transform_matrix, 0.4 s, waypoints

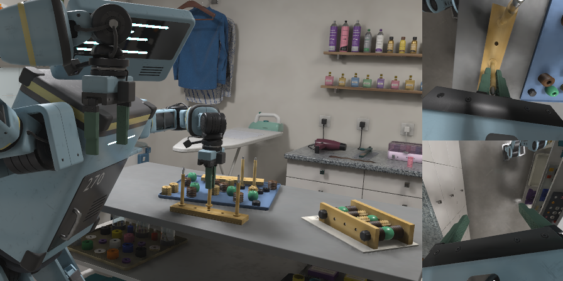R 308 -379 1193, 0 0 -100, 0 100 0, 110. L 332 338 948, 0 0 -100, 20 98 0, 11. Base. Camera 687 -1162 1338, -23 96 -15, 97 24 4
right matrix: -1.000 0.000 -0.002 0.308 0.000 1.000 0.001 -0.379 0.002 0.001 -1.000 1.193; gripper: 0.110
left matrix: -0.980 0.201 -0.003 0.332 0.201 0.980 -0.004 0.338 0.002 -0.005 -1.000 0.948; gripper: 0.011
base: 0.000 0.000 0.000

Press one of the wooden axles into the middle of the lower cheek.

right matrix: -1.000 0.000 -0.001 0.308 0.000 1.000 0.001 -0.379 0.001 0.001 -1.000 1.193
left matrix: -0.980 0.201 0.000 0.332 0.201 0.980 -0.005 0.338 -0.001 -0.005 -1.000 0.929; gripper: 0.000
